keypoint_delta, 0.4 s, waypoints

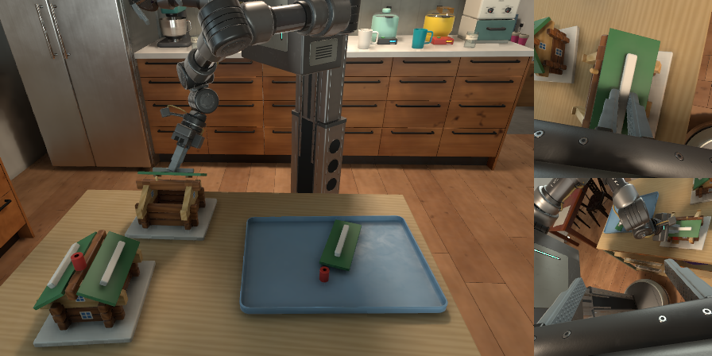R -327 118 1239, 58 59 -55, -81 38 -45, 110. L -276 498 919, -42 80 -43, 7 50 86, 13. Base. Camera 639, -1 51 86, 100 2 0

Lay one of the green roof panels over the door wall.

R500500500 L500513496499493488500506511 B500500500
